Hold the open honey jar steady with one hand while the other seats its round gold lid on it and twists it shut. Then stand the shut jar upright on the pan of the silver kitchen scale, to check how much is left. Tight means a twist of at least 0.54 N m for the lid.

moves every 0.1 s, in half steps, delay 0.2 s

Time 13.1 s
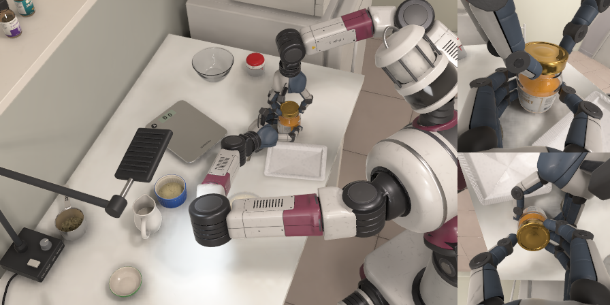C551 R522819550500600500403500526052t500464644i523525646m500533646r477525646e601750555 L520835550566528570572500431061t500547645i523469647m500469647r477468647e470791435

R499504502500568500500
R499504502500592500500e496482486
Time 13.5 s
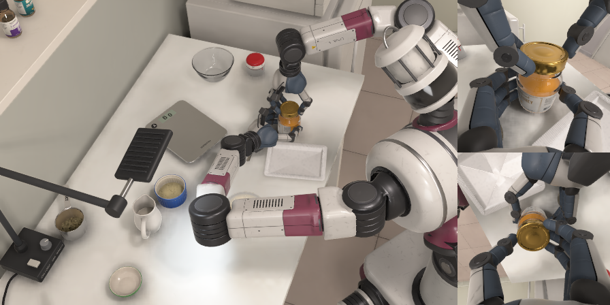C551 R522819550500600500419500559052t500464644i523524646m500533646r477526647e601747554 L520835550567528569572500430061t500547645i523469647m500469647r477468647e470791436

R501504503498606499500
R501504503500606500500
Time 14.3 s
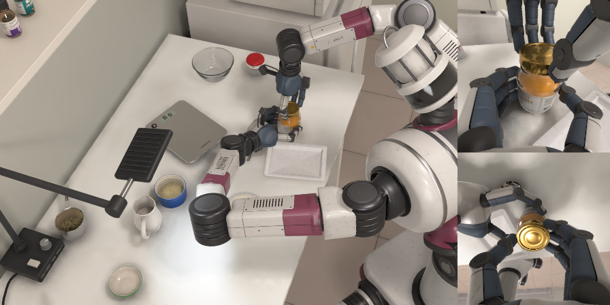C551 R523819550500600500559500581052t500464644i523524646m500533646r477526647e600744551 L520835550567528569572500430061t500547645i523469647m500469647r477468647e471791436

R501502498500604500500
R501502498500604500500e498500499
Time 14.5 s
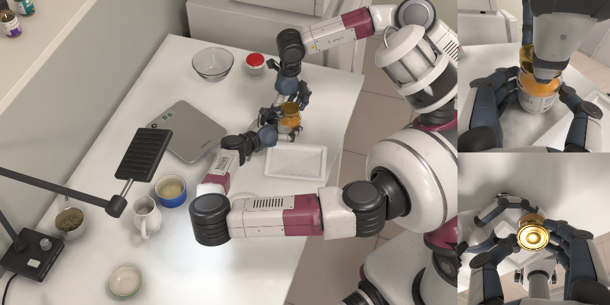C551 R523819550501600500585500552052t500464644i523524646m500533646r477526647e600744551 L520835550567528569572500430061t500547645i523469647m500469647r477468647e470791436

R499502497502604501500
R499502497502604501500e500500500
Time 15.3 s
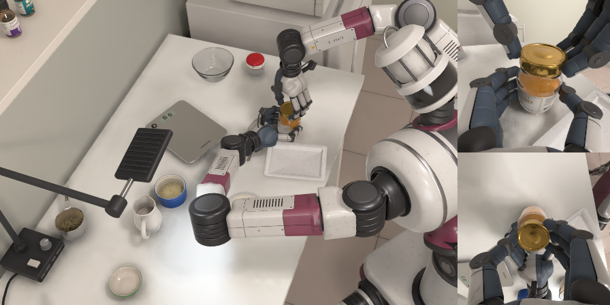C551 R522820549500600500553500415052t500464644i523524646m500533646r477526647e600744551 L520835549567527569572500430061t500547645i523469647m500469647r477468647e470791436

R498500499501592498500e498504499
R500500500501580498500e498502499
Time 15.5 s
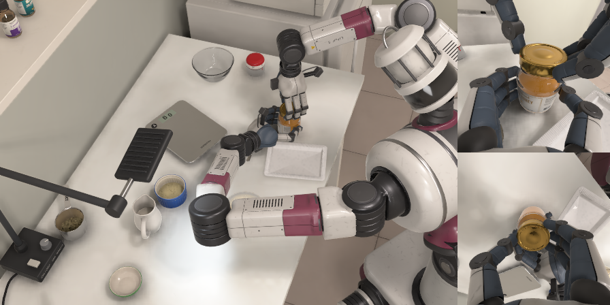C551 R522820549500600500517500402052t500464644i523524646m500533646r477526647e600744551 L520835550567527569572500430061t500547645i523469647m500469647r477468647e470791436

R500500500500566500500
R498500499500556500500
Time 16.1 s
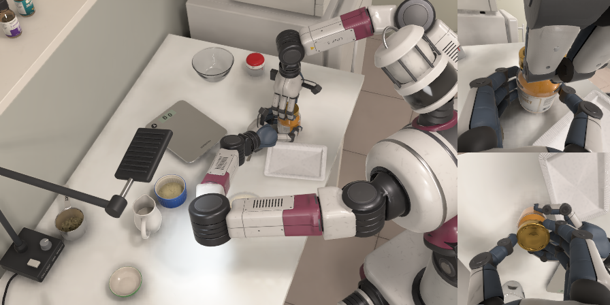C551 R522820549500600500450500413052t500464644i523523646m500533646r477526647e600744551 L520835549568527568570500429061t500546644i523468647m500468647r477467647e470791436

R497500501
hold
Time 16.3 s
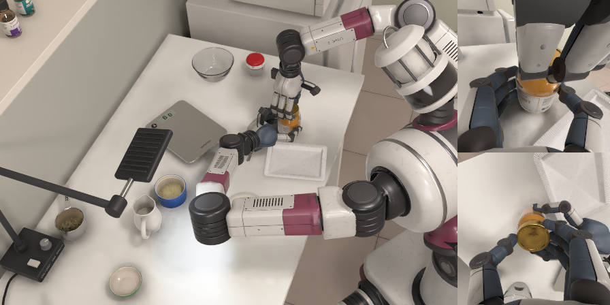C551 R522820549500600500446500416052t500464644i523523646m500533646r477526647e600745551 L520835549569528567569500428061t500546644i523468647m500467647r477467647e470791437

Rt500527493i500488496m500485496r500483495
Rt500509499i500496499m500495499r500494499
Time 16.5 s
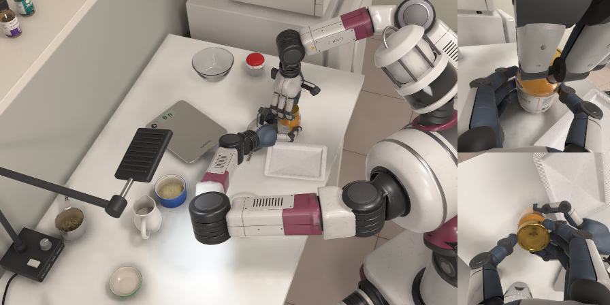C551 R522820549500600500447500415052t500464644i523523646m500533646r477526647e600745551 L520835549569528566569500428061t500546644i523468647m500467647r477467647e470791437

Rt500499500i500501500m500501500r500501500
Rt500498500i500502500m500502500r500502500
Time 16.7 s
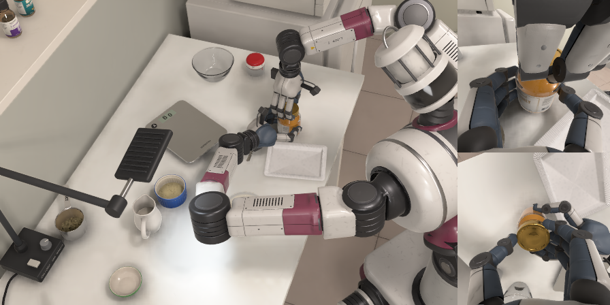C551 R522820549500600500447500415052t500463644i523523646m500533646r477526647e600745551 L520835549569528566569500428061t500546644i523468647m500467647r477467647e470791437

Rt500498500i500504500m500504500r500503500
Rt500497500i500505500m500504500r500503500
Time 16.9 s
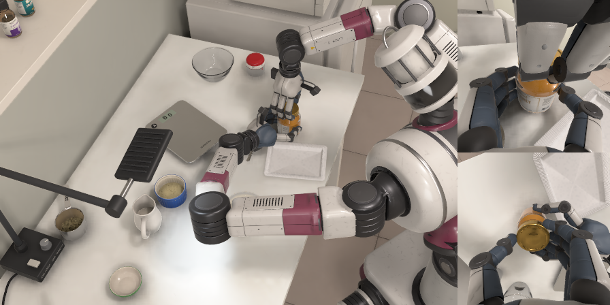C551 R522820549500600500446500416055t500461644i523524646m500534646r477528647e600745551 L520835550569528567570500428061t500546644i523468647m500467647r477467647e470791437

Rt500489500i500522500m500511500r500516499
Rt500488500i500524500m500507500r500514500
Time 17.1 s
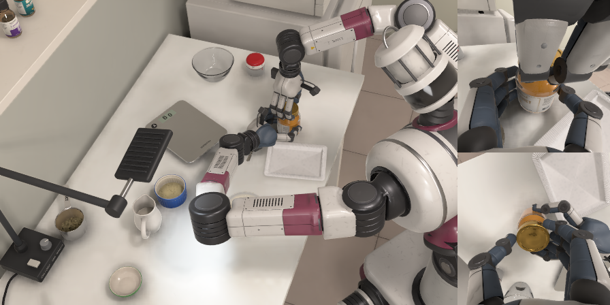C551 R522820549500600500445500416058t500460644i523525646m500536646r477530647e600745551 L520835550568528568571500429061t500546644i523468647m500467647r477467647e470791436

Rt500493500i500515500
Rt500501500i500504500
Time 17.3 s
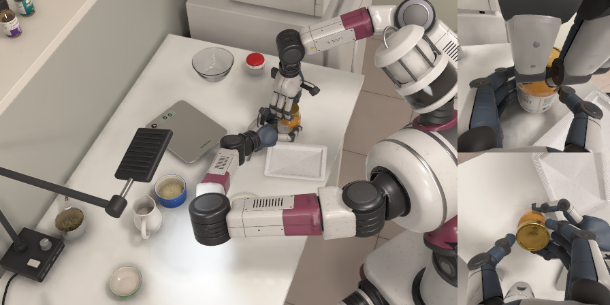C551 R522820549500600500444500417068t500455645i523536647m500541647r477537647e600745551 L520835550567528569571500430061t500546644i523468647m500468647r477467647e470791436

R500498500
R501490498
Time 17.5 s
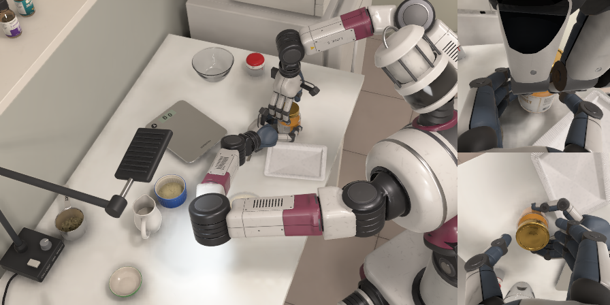C551 R522820549500600500444500417075t500451645i523546646m500544646r477543647e600745551 L520835550567528569572500430061t500546644i523468647m500468647r477467647e470791436

R503480499i500499500
R510464501
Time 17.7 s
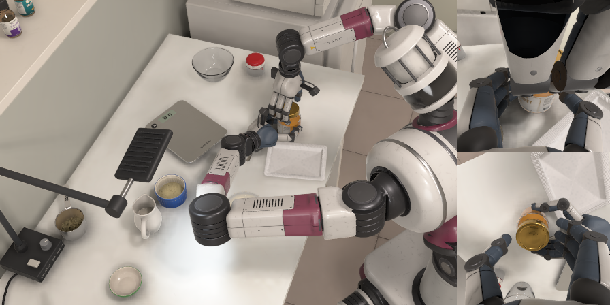C551 R522819549500600500444500417073t500453645i523545647m500544646r477544647e600744551 L520835550567528569572500430061t500546644i523468647m500468647r477467647e470791436

R516452501501496503500 L500498500
R523452499505488510500 L498490499
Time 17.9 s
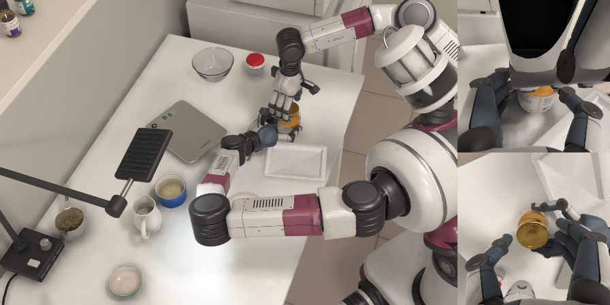C551 R523816549500600500444500417072t500454645i523545647m500544646r477544647e601742551 L520835550567528569572500430061t500546644i523468647m500468647r477467647e470791436

R528462498508480515500 L494476500
R534468498511476518500e566468531 L477456499500494500500
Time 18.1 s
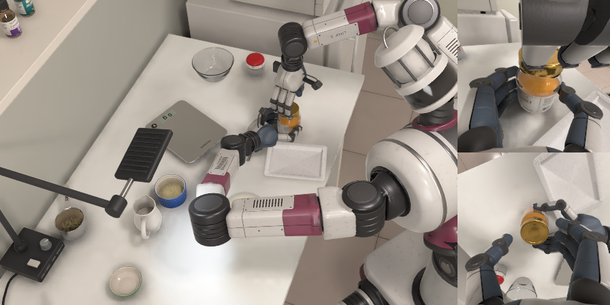C551 R525811549498600501446500416072t500454645i523544647m500544646r477544647e606738552 L520835550567528569572500430061t500546644i523468647m500468647r477467647e470791435

R539472497512476521500e572480539 L458444495498486499500e500482485
R542476499513476519500e574486540 L435442494498480499500e499470458
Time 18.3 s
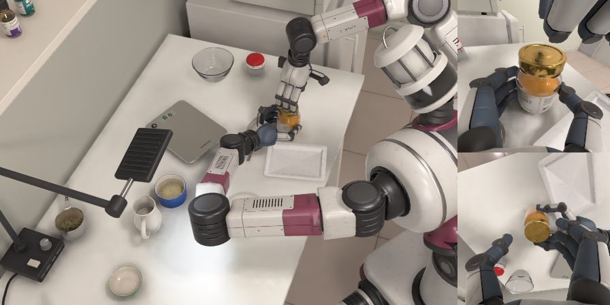C551 R528807549492600504453500412072t500454645i523544647m500544646r477544647e613734555 L519832550567528569572500431061t500546644i523468647m500468647r477467647e470788434

R547480498514476517500e572496539 L414448494499476502500
R553480498514476517500e579502541 L404456493499474502500
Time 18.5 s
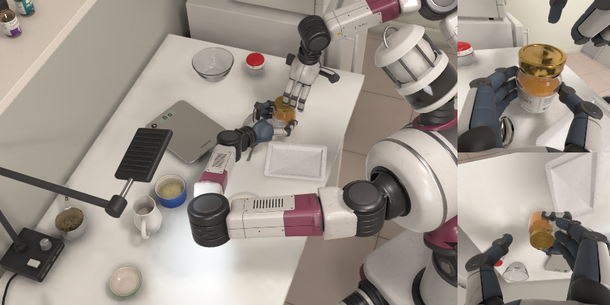C551 R532804549483598508461501408072t500454645i523544647m500544646r477544647e621732559 L513826549562528573576500435061t500546644i523468647m500468647r477467647e470785430

R559482498516476517500e579518548 L400466492500476500500
R566488497516478515500e581530548 L397476495500476500500
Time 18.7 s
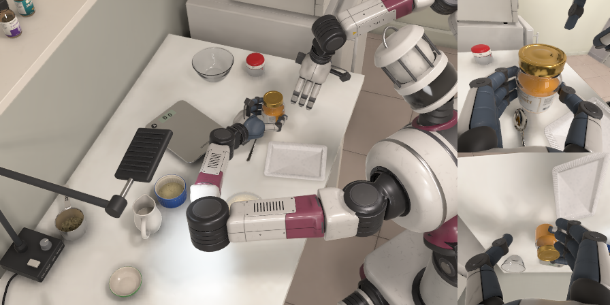C551 R537802549476596512470504405072t500454645i523544647m500544646r477544647e629732564 L503820549555529578582500443061t500546644i523468647m500468647r477467647e470782425

R565492499517478514500e577538543 L397484495500478500500
R555494498513482510500e562538536 L395488495500478500500
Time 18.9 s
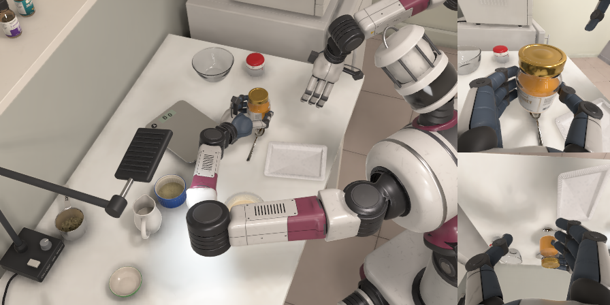C551 R544800549468593515478508403072t500454645i523544647m500544646r477544647e638735569 L492817548548529583587500450061t500546644i523468647m500468647r477467647e471781422

R540494498510488507500e543530524 L395492493500476500500
R523500499507494504500e527518515 L395502493500476500500
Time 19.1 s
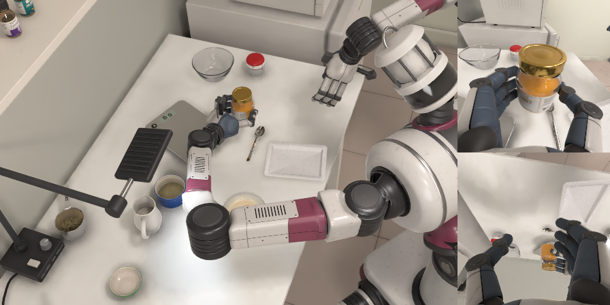C551 R550799549462590518485513402072t500454645i523544647m500544646r477544647e646739573 L480816547541529587590500457061t500546644i523468647m500468647r477467647e471781420

R513500500 L397510495503474499500
L401520494503472499500
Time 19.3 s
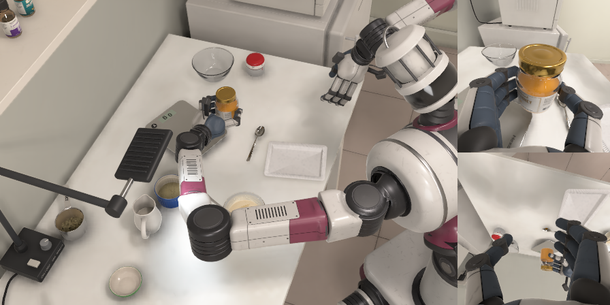C551 R554798549458589520488517402072t500454645i523544647m500544646r477544647e649741575 L468815547533529590594500466061t500546644i523468647m500468647r477467647e471781420

R502498501500500500500 L410528493502470501500
R500502500 L436536497500478500500
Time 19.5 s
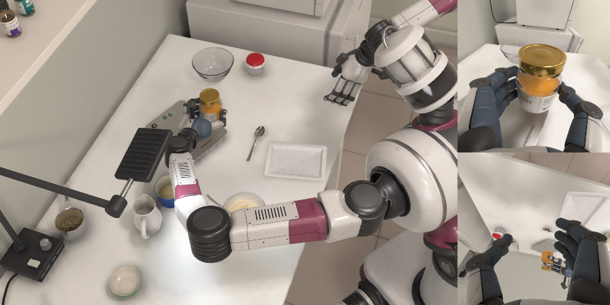C551 R555798549458588520489517402072t500454645i523544647m500544646r477544647e649741575 L457817546524528593597500475061t500546644i523468647m500468647r477467647e471782420

L465536499500490500500
L485526500
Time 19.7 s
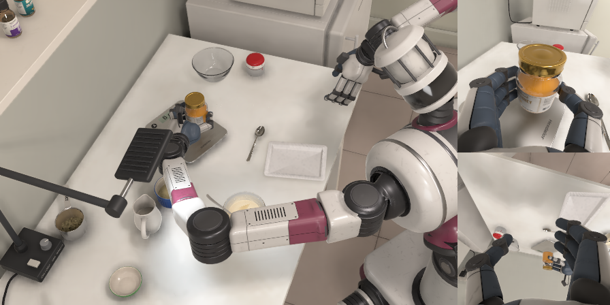C551 R555798549458588521489517402072t500454645i523544647m500544646r477544647e649741575 L448820546515528595599500485061t500546644i523468647m500468647r477467647e471784421

L496512499
hold
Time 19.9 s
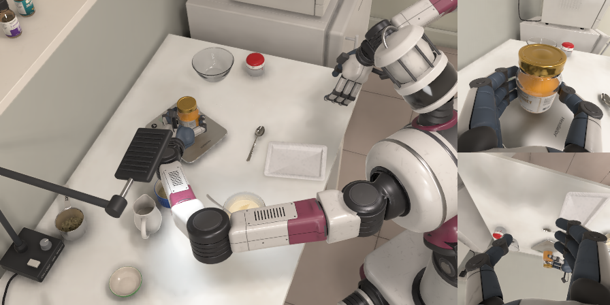C551 R555799549458588520489517402072t500454645i523544647m500544646r477544647e649741575 L444824546513528595599500487061t500546644i523468647m500468647r477467647e471786422

hold
hold
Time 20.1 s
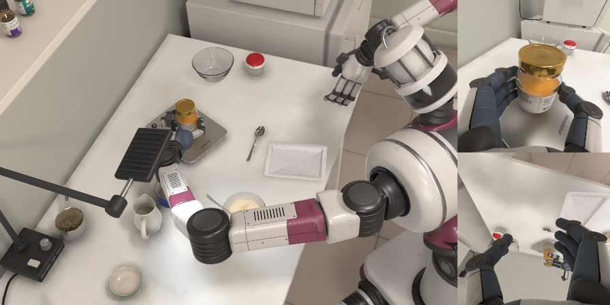C551 R555798549458588520489517402072t500454645i523544647m500544646r477544647e649741575 L444825546513528595599500487061t500546644i523468647m500468647r477467647e471786422

L500504500
L500508500
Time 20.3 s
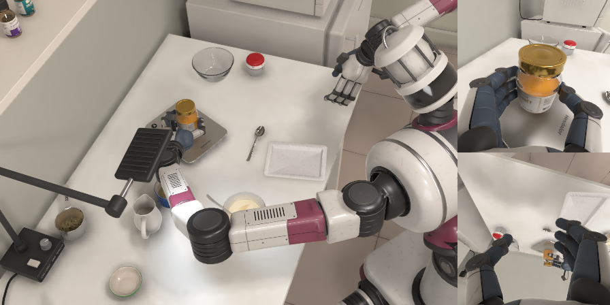C551 R555798549458588520489517402072t500454645i523544647m500544646r477544647e649741575 L444825546512528595599500487061t500546644i523468647m500468647r477467647e471786422

L501514498
L501516498
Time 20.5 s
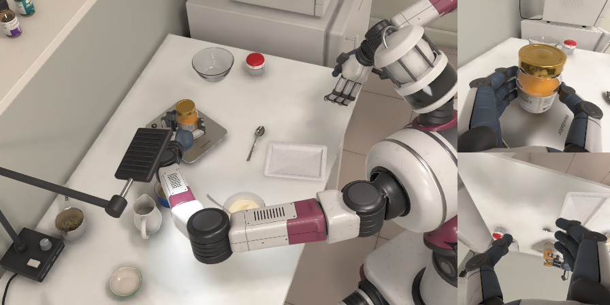C551 R555798549458588520489517402072t500454645i523544647m500544646r477544647e649741575 L444826546512528595599500487061t500546644i523468647m500468647r477467647e471787422

L500516500
L502516501
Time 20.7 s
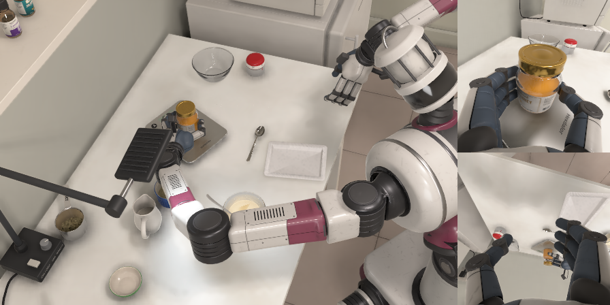C551 R555799549458588520489517402072t500454645i523544647m500544646r477544647e649741575 L444828545512528595599500487061t500546644i523468647m500468647r477467647e471787422

L500510500
L501506498
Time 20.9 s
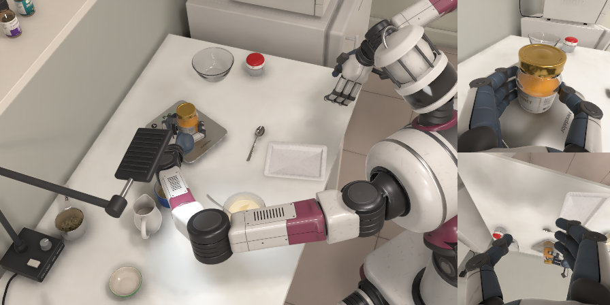C551 R555798549458588520489517402072t500454645i523544647m500544646r477544647e649741575 L444830546513528595599500487061t500546644i523468647m500468647r477467647e471788423

hold
hold
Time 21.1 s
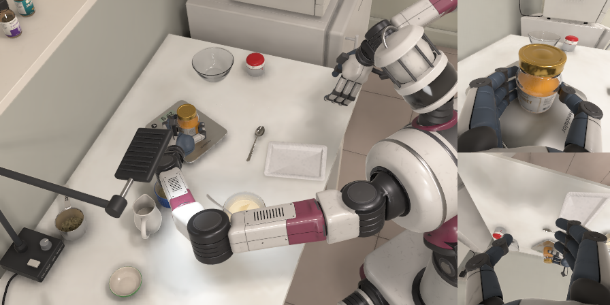C551 R555798549458588520489517402072t500454645i523544647m500544646r477544647e649741575 L444831546512528595599500487061t500546644i523468647m500468647r477467647e471789423

L498504499
hold
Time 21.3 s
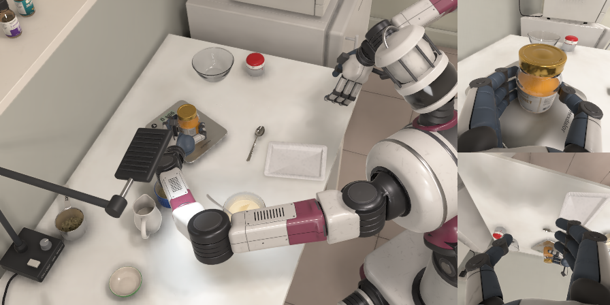C551 R555798549458588520489517402072t500454645i523544647m500544646r477544647e649741575 L445831546513527595599500487061t500546644i523468647m500468647r477468647e471789423

Lt500471496i500517496m500517496r500517497
Lt500490500i500506499m500506499r500506499
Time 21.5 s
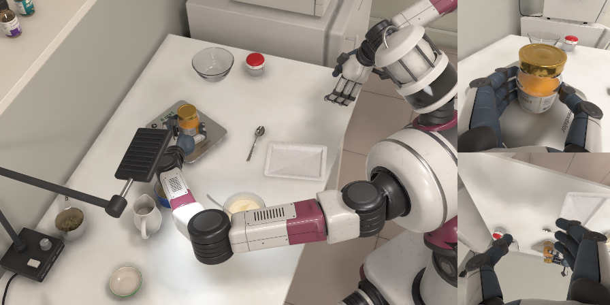C551 R555799549458588520489517402072t500454645i523544647m500544646r477544647e649742575 L445831546513527595599500487061t500546644i523468647m500468647r477468647e471789423

Lt500501500i500499500m500499500r500499500
Lt500502500i500498500m500498500r500498500
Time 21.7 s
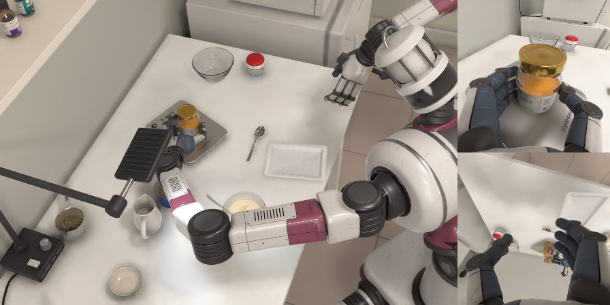C551 R555799549458588520489517402072t500454645i523544647m500544646r477544647e649742575 L445831546513527595599500487061t500547644i523468647m500468647r477468647e471789423

Lt500502500i500496500m500496500r500496500
L498502499t500503500i500495500m500495500r500495500
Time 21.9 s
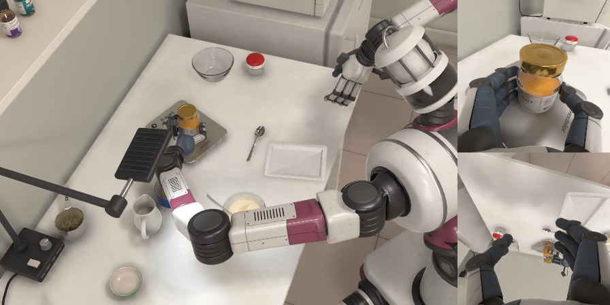C551 R555799549458588520489517402072t500454645i523544647m500544646r477544647e649742575 L445831546513527595599500487064t500549644i523467647m500467647r477467647e471789423

Lt500511500i500482500m500483500r500483500
Lt500518500i500476500m500476500r500476500
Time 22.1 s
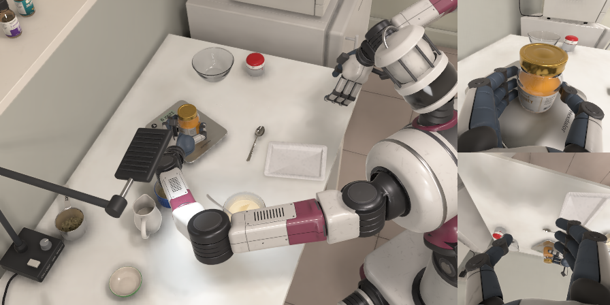C551 R555799549458588520489517402072t500454645i523544647m500544646r477544647e649742575 L444831546513528595599500487067t500550644i523466647m500465647r477465647e471789423

L500498500t500513500i500479499m500479499
L500492494t500507500i500488499m500488499
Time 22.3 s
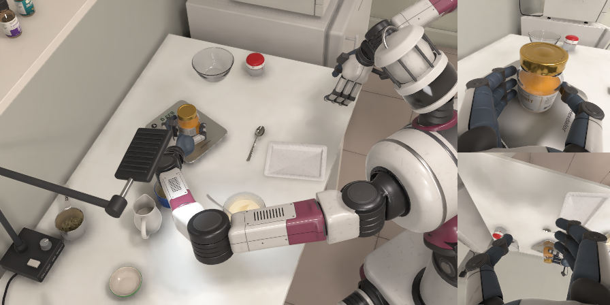C551 R555798549458588520489517402072t500454645i523544647m500544646r477544647e649741575 L444831546512528595599500487081t500555645i523456647m500457647r477456647e471789423

L498482487t500499500
L497464476t500497500
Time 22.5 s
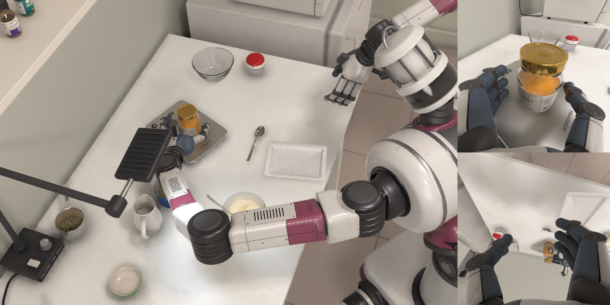C551 R555798549458588520489517402072t500454645i523544647m500544646r477544647e649741575 L444831545512528595599500487104t500564645i523443647m500443647r477443647e471788422

L497446468
L496438465
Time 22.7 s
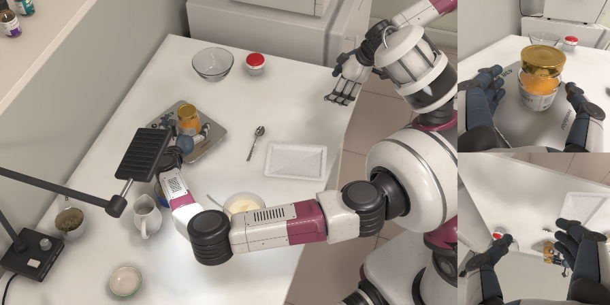C551 R555798549458588520489517402072t500454645i523544647m500544646r477544647e649741575 L444828543512528595599500487105t500563645i523440647m500441647r477441647e471786420

L496438465
L495440463
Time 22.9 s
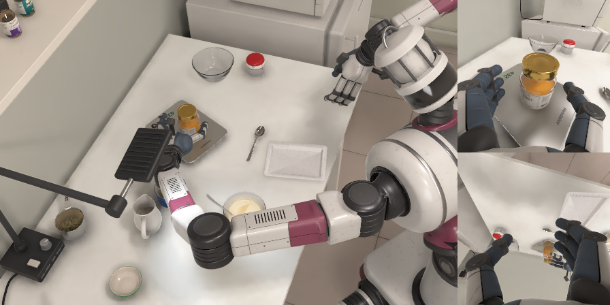C551 R555798549458588520489517402072t500454645i523544647m500544646r477544647e649741575 L444822540512528595599500487103t500561645i523440647m500440647r477441647e472783415

L495442461
L495444456
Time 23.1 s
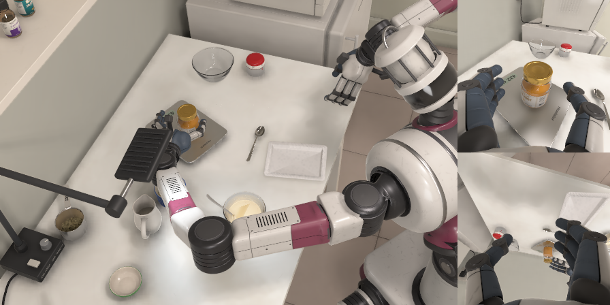C551 R555798549458588520489517402072t500454645i523544647m500544646r477544647e649741575 L443815536512528595599500487103t500561645i523440647m500440647r477441647e473781411

L495452455
L494466467
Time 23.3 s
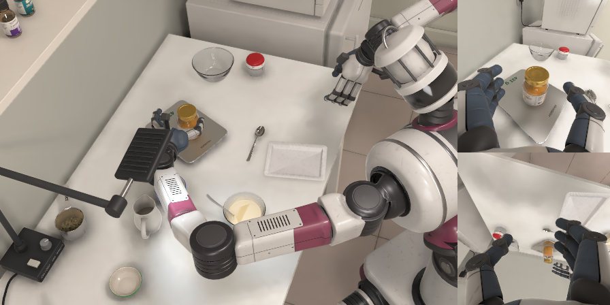C551 R555798549458588520489517402072t500454645i523544647m500544646r477544647e649741575 L443809531512528595599500487103t500561645i523440647m500440647r477441647e474780406

L497484482
L499494496
